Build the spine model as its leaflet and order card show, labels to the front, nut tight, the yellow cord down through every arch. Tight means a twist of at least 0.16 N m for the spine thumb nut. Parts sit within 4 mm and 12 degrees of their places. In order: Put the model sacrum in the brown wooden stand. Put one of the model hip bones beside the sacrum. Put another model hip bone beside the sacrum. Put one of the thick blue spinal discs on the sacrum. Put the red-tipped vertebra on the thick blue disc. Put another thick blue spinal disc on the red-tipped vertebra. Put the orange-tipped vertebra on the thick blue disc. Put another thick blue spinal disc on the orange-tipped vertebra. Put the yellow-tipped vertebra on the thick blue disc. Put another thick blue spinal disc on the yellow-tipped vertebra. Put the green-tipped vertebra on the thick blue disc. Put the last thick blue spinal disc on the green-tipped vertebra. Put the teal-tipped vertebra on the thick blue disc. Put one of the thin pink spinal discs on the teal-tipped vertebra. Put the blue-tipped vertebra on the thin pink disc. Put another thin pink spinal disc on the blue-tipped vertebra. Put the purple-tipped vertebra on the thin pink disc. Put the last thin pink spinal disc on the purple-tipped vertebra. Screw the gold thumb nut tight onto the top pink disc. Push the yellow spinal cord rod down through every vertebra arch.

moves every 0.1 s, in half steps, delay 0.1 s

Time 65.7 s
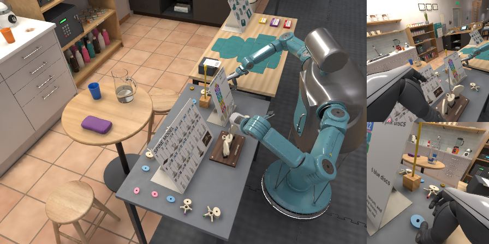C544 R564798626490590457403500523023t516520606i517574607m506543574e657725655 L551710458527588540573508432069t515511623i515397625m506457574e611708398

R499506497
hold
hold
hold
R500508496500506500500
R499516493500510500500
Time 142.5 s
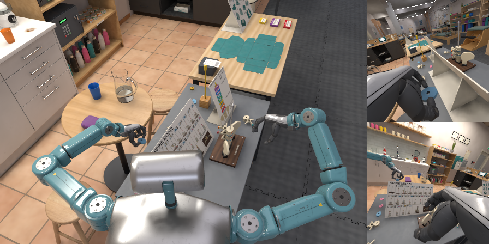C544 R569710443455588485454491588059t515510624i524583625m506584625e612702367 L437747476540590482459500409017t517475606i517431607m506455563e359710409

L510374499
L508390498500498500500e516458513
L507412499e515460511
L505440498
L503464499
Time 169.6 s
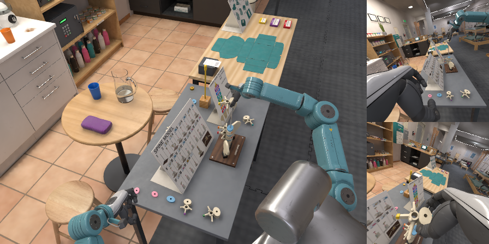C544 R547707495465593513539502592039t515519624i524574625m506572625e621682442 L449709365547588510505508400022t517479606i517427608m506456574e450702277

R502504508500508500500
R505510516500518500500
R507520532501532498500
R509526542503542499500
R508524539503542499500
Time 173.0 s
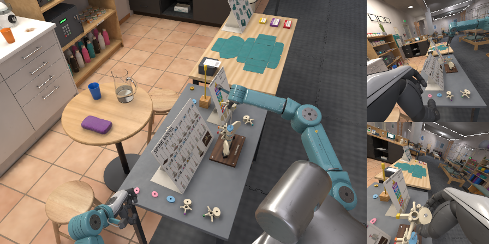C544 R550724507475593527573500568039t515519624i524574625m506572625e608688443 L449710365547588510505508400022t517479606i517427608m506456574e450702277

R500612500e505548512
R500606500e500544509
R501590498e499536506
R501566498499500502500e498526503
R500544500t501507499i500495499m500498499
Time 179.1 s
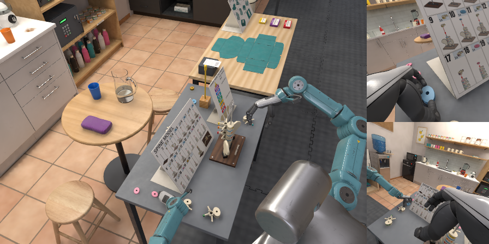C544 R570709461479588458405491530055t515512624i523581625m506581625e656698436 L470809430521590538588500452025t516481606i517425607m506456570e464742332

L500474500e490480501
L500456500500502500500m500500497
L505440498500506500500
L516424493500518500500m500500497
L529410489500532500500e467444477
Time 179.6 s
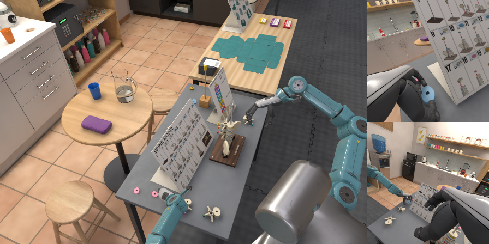C544 R570709461479588458405491530055t515512624i523581625m506581625e656698436 L471800429522590538587500450025t516481607i517426607m506456566e461737331

L538398485500544500500e465430473
L545392481498552499500m500499499e469426473
L550390480498556499500e475424475
L552390481501558498500e483426481
L552392481501558498500
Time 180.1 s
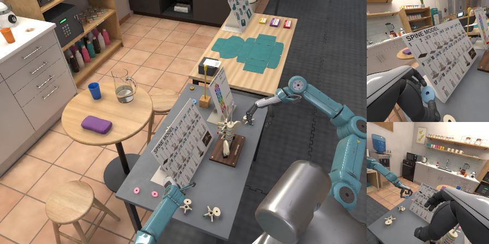C544 R570709461479588458405491530055t515512624i523581625m506581625e656698436 L481773425534590527561500421026t516481607i517426607m506455563e453720325

L552398481498556499500
L546412484498548499500
L536430488501540498500
L524452493501528498500
L516470495498518499500
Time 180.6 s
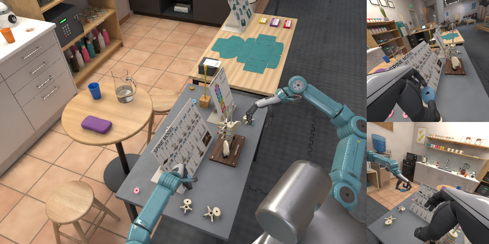C544 R570709461479588458405491530055t515512624i523581625m506581625e656698436 L494749420543590509520500402026t516481607i517426607m506455563e451707323

L508484498
hold
L500500500
hold
hold
hold
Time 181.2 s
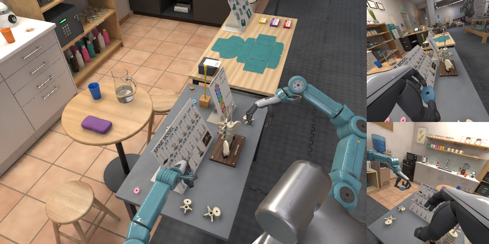C544 R570709461479588458405491530055t515512624i523581625m506581625e656698436 L496745419544590505512500401026t516481607i517426607m506455563e452706324

B501498501
B503493502
B506486504
B509478507
B513470509
B516463511
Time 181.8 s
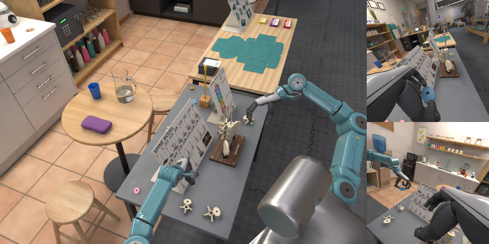C544 R571709467479588458404491528055t515512624i523581625m506581625e658698446 L498745424544590506514500401026t516481607i517426607m506455563e457706330

B518457513
B521452515
B523448517
B524445518
B526441518
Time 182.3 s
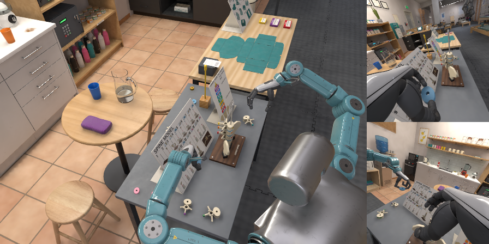C544 R576709492482588456403491523055t515512624i523581625m506581625e664698477 L506745444543590508519500402026t516481607i517426607m506455563e470706349

B527439519
B527438520
B527437520
B527438519
B527440519
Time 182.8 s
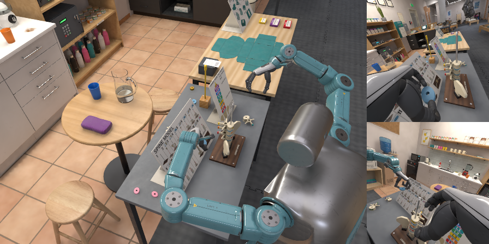C544 R580709521485588455402491516055t515512624i523581625m506581625e668698508 L513745469543590511526500403026t516481607i517426607m506455563e482706369

B526442518
B524445517
B522450516
B520455514
B517460512
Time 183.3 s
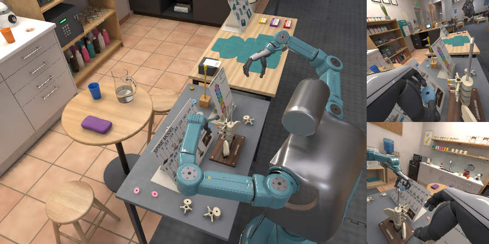C544 R582709551488588454401491509055t515512624i523581625m506581625e670698544 L518745495542590514532500405026t516481607i517426607m506455563e495706392

B514467511
B511474509
B508480506
B505488503
B502495501
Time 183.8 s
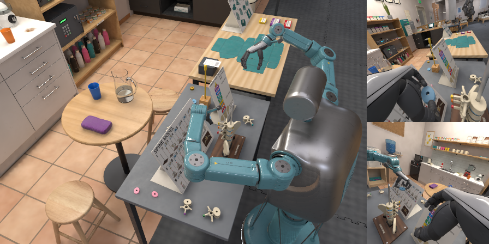C544 R581709567490588454401491505055t515512624i523581625m506581625e671698564 L520745508541590515536499407026t516481607i517426607m506455563e501706405

hold
hold
hold
hold
hold
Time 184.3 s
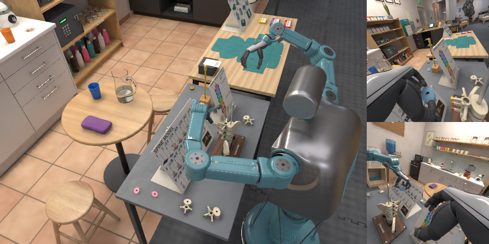C544 R582709568490588454401491505055t515512624i523581625m506581625e671698565 L521745509541590516536500407026t516481607i517426607m506455563e501706406

hold
L510488499500508500500
L520474497500516500500
L537450495500530500500
L555428492500544500500
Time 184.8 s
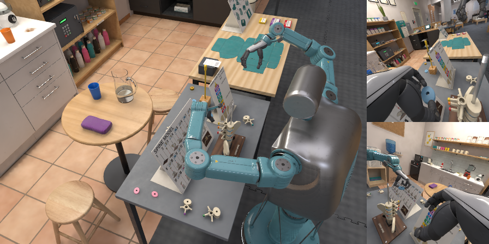C544 R582709568490588454401491505055t515512624i523581625m506581625e671698565 L524741509542590512528499404026t516481607i517426607m506455563e501706407

L568408490500552500500
L573402488500556500500
L575420494500556500500
L574446503500552500500e520478562
L562476507498542499500e520488555
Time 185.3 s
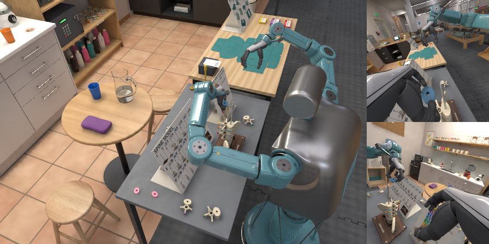C544 R582709568490588454401491505055t515512624i523581625m506581625e671698565 L544719506542590490476500403026t516481607i517426607m506455563e505699421

L548494508498530499500e517498544
L528502507501518498500
L513504505501508498500
L503504502
hold
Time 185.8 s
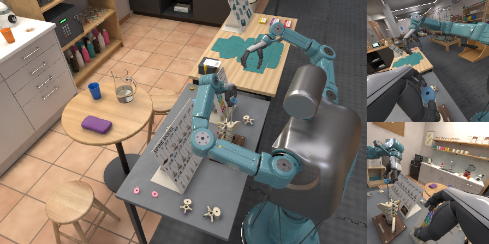C544 R582709568490588454401491505055t515512624i523581625m506581625e671697565 L551718507541590483461500408026t516481607i517426607m506455563e507699427

L500500500500500500500
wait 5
L500500500500502500500
L500500500499504502500
L500504500499504502500
L500508500500504500500
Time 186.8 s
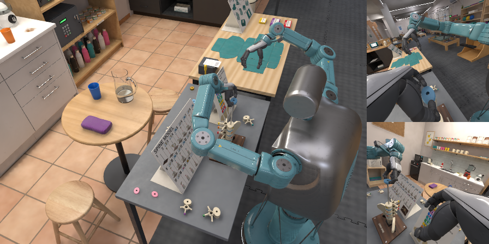C544 R582709568490588454401491505055t515512624i523581625m506581625e671697565 L551718507540590482460499409026t516481607i517426607m506455563e508699428

L500510500
L500510500
L500510500
L500512500
L500512500
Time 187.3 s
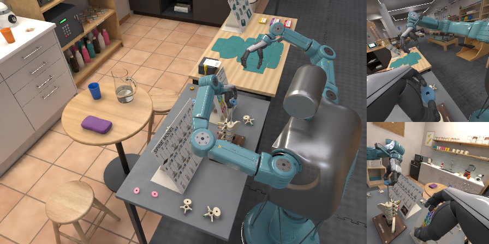C544 R582709568490588454401491505055t515512624i523581625m506581625e671697565 L551721507540590481458500409026t516481607i517426607m506455563e507701428

L500510500
L500508500
hold
hold
hold
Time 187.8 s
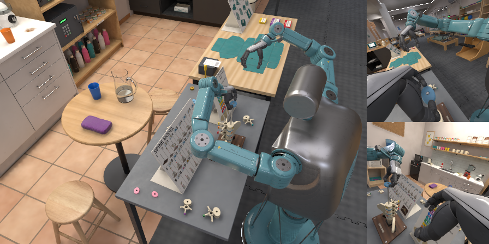C544 R582709568490588454401491505055t515512624i523581625m506581625e671697565 L551723507540590481458500409026t516481607i517426607m506455563e507702428

L500512500
L500528500
L500552500
L500574500e492534489
L500592500500498500500e493542487
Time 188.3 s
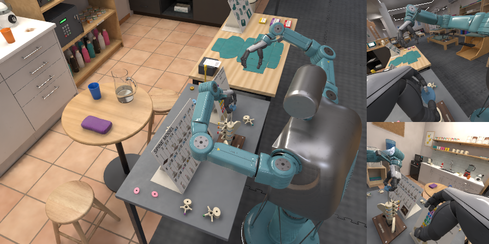C544 R582709568490588454401491505055t515512624i523581625m506581625e671697565 L551731507540590481458500409026t516481607i517426607m506455563e507705427

L500600500e497550489
L500590500e499546493
L500576500
L499552502
L500534500t500496499i500504499
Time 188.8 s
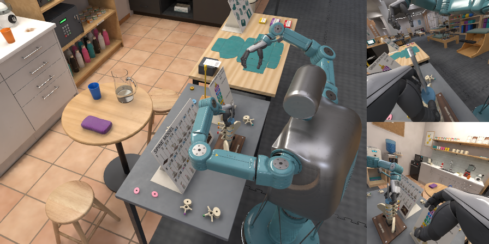C544 R582709568490588454401491505055t515512624i523581625m506581625e671698565 L551754507540590482459500409026t516481607i517426607m506455563e506717425

L500518500t500498500i500501500
L500510500t500501500i500499500
Lt498501500i500498500
Lt498502500i500497500
Lt499503501i500497500
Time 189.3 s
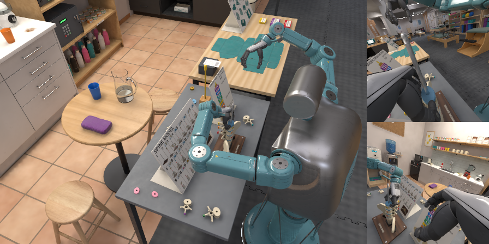C544 R582709568490588454401491505055t515512624i523581625m506581625e671698565 L551757507540590482459500409028t515482607i517424607m506455563e506720425

hold
R499500497t500498500i500502500m500502501 L499498502t501501500m500501502
R500504488503496499500 L495488504m500501506
R498508476504494500500m500502500 L490474506i499500500m500502507
R496516454507488499500 L481460505m500500506
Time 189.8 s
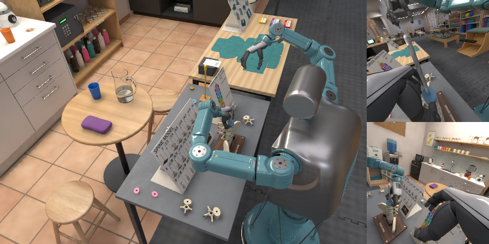C544 R581710566491589455400491503058t515510624i523583625m506583626e671698565 L550755508540590482459500409030t516484607i516422607m506457568e506719425

R492524432512480500500 L474452501500498500500m500500505
R488532411516474500500 L461448480501492498500
R487536396518470501500 L445448455503484499500m500500502e478472437
R484540390518466501500 L432448432503478499500m500500501e474472407
R482542389520464502500 L426448420502474497500e479478394
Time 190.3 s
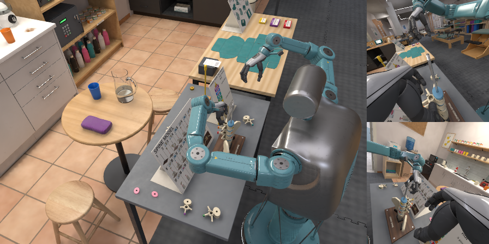C544 R579718545499594466402492481058t515510624i523583625m506584625e671698565 L540743502542590486467501406030t516484607i516422607m506457573e504714419

R480546393520464505500 L422452415502474497500e486484389
R478546392519464506500e450486507 L421452412502474497500e496484392
R477550393517462507500e439484507 L423452413501474498500e504484399
R474552396517460510500 L423450413503474499500e511484403
R472556399517458510500 L423452413503474499500e517486409
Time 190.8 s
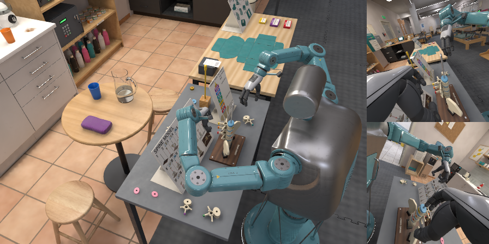C544 R574731517503599484415494448058t515510624i523583625m506584625e658695567 L519729480545589500491504400030t516484607i516422607m506457574e501709390

R468556402516458512500 L423452413504472497500
R463558406515456515500 L423450413503472499500
R462560412515456515500 L423452413503474499500
R462558424513458514500e401510477 L428456421501476498500
R464550437508464514500 L437460428501478498500
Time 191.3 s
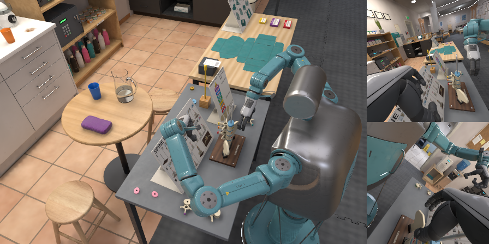C544 R564746493495600499443497418059t515510624i523583625m506584625e632695566 L499716457545588514516508402030t516484607i516422607m506457574e507706369

R473540455505472512500 L452468443502482501500
R478530469504478509500 L463478459502488501500
R485520482503486506500 L475486475500492500500
R491512491501492503500 L485490485
R496506495 L493494492500498500500
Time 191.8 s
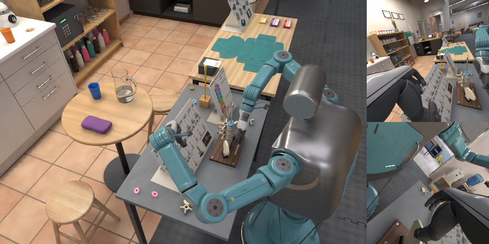C544 R558755483487599502462497407059t515510624i523583625m506584625e616699560 L488710445543588521529509405030t516484607i516422607m506457574e510704361

hold
R498500499502500501500 L498500499
hold
hold
hold
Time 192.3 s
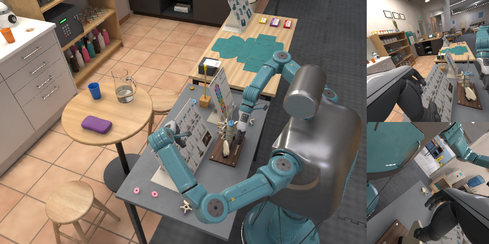C544 R557755483486599503463497407059t515510624i523583625m506584625e615699560 L487709444543588521529509405030t516484607i516422607m506457574e511704361

B498504500
B492513500
R499500497 B484525499
R501500494500500500500 B476536499
R500500496 B472544499
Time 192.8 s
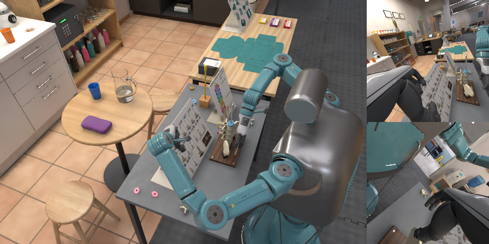C544 R557755474486599502463497407059t515510624i523583625m506584625e615699553 L487709436543588521529509405030t516484607i516422607m506457574e510704355

B470546499
B472544498
B477537499
B484526499
B492513500
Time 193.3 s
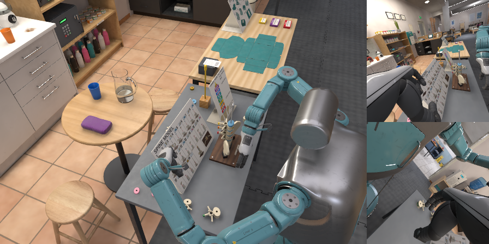C544 R554755446486599503462497407059t515510624i523583625m506584625e613700526 L484709408543588521529509405030t516484607i516422607m506457574e507704327

hold
hold
hold
hold
hold
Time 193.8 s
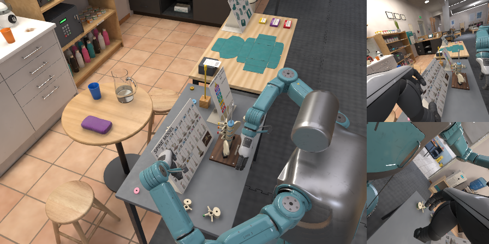C544 R554755445486599502462497407059t515510624i523583625m506584625e612700522 L484709407543588521529509405030t516484607i516422607m506457574e507704324

hold
R498502499
R496508491501498503500
R491518479502494505500
R480534461504488509500
R469552444508482514500
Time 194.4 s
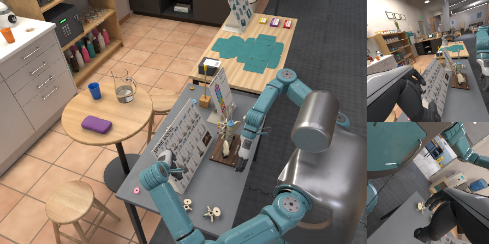C544 R553757443484599502464497407059t515510624i523583625m506584625e610700521 L484709407543588521529509405030t516484607i516422607m506457574e507704324

R460566427508478518500
R456574418508476523500
R457578414507476524500e429552435
R456578416504474525500e438556431
R456574423503476523500
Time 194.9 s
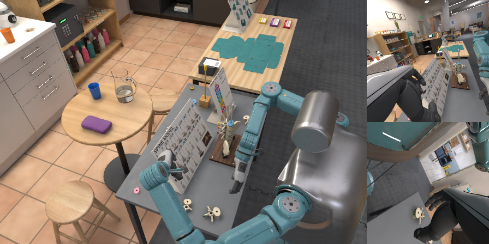C544 R542774424468595505483499401059t515510624i523583625m506584625e592711507 L484709407543588521529509405030t516484607i516422607m506457574e507704324

R459568434503480520500
R466558454501486514500
R473548474501492510500e490544469
R482532488499496506500e500540484
R489520496e504530493
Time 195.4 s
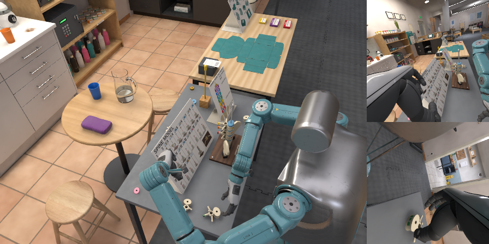C544 R532791409454589501499500400059t515510624i523583625m506584625e583724493 L484709407543588521529509405030t516484607i516422607m506457574e507704324

R494510499e505522498
R497506501e504518500
Re502510501
hold
hold
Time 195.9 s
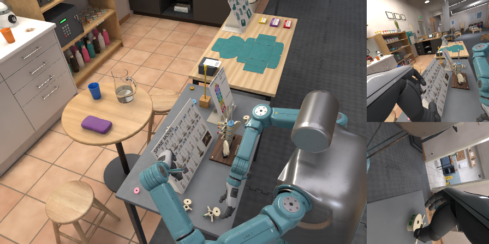C544 R530794408453588500500500400059t515510624i523583625m506584625e584730492 L484709407543588521529509405030t516484607i516422607m506457574e507704324

hold
R493512501502498501500e503518495
R486528501e507536488
R479538500e508546482
R479540500t500503500i500497500m500497500e509544480
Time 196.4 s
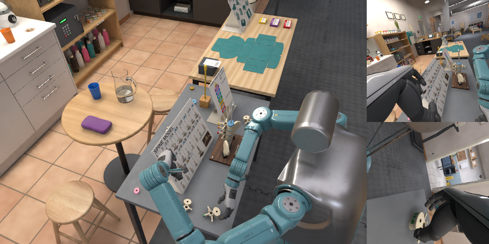C544 R528798408453588500501500400059t515510624i523583625m506584625e585733491 L484709407543588521529509405030t516484607i516422607m506457574e507704324

R484530500t500509500i500492500m500492500e508536486
R491516500t500512500i500488500m500488500e505524491
Rt500511500i500489500m500489500e505512496
R498500499500500500500t500502500i500499500m500499500
Rt501507498i500498499m500500499
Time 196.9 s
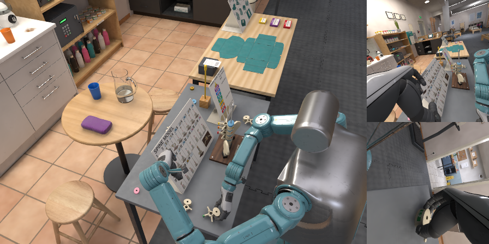C544 R525803408453588500501500400041t515518625i524574626m506573626e586741488 L484709407543588521529509405030t516484607i516422607m506457574e507704324

Rt501513497i499496498m500498498
Rt501512498m500496499
Rt501512498i499492499m500493499
R500498500
R500486500e504506505
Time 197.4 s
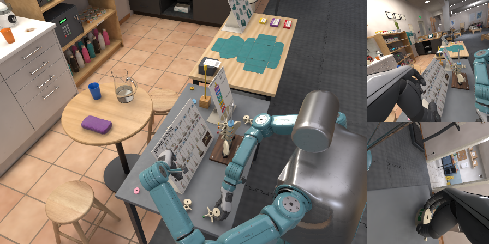C544 R525803408453588500501500400039t515520624i524574625m506574625e586741488 L484709407543588521529509405030t516484607i516422607m506457574e507704324

R501470503e508512507
R502454505e513514510
R502436513500502500500e511498518
R507422532500508500500
R511412554500512500500
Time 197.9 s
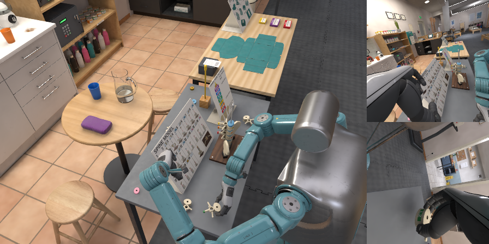C544 R526791410453588500500500400039t515520624i524574625m506573625e588742490 L484709407543588521529509405030t516484607i516422607m506457574e507704324

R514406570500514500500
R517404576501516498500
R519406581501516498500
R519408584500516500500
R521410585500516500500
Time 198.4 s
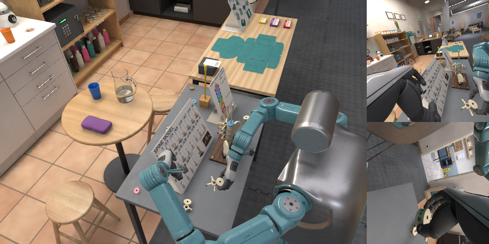C544 R530767430453588507486501401039t515520624i524574625m506573625e595730506 L484709407543588521529509405030t516484607i516422607m506457574e507704324

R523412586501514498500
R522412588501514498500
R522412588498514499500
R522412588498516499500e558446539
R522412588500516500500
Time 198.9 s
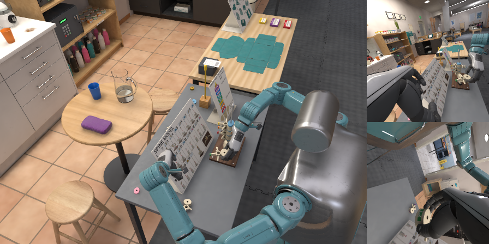C544 R536743453455588513473500404039t515520624i524574625m506573625e608717520 L484709407543588521529509405030t516484607i516422607m506457574e507704324

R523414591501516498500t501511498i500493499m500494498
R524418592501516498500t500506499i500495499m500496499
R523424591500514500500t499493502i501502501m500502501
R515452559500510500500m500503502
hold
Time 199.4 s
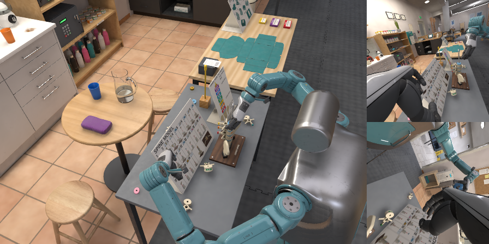C544 R542722477457588519460500408023t516530623i524567625m506568624e623706527 L484709407543588521529509405030t516484607i516422607m506457574e507704324

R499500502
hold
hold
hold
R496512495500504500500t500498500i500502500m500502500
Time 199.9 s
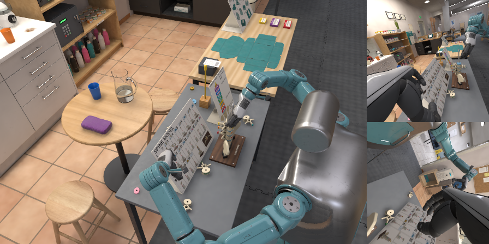C544 R543721478457588520459500409029t515525624i524569625m506569625e625706527 L484709407543588521529509405030t516484607i516422607m506457574e507704324

R487530490500512500500t500492500i500508500m500507500
R478558483500522500500t500487500i500513500m500512500
R468584475500530500500t500487500i500512500m500512500
R459604470500538500500
R455616466500544500500
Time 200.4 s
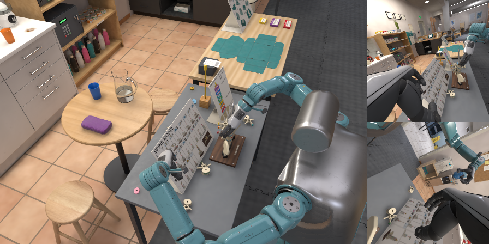C544 R537735474462588527443501418055t515512624i524582625m506582625e622709526 L484709407543588521529509405030t516484607i516422607m506457574e507704324

R452620464499546502500
R452620464499544502500i500501500
R452622464502544501500
R452622464502546501500
R453616469501544503500
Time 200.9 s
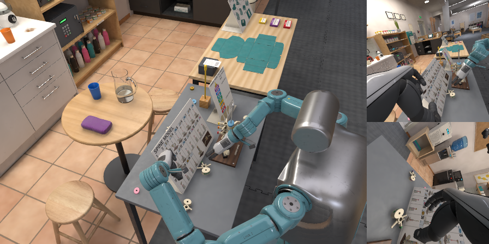C544 R524770464478588541413501451060t515509624i524584625m506584625e602731512 L484709407543588521529509405030t516484607i516422607m506457574e507704324

R459608475501538503500e459564434
R468592487502528501500
R478572499500518500500
R487546507
R494528506499504502500
